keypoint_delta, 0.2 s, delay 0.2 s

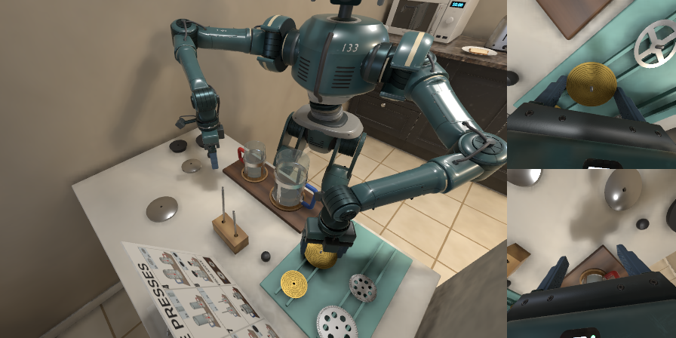R -140 513 611, 0 100 0, -23 0 97, 90. L 183 593 304, 0 100 0, 99 0 -11, 87. Base. Camera 1424, 0 68 73, 100 0 0

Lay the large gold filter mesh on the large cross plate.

R500500500 L500500499512500500488500502 B500500500
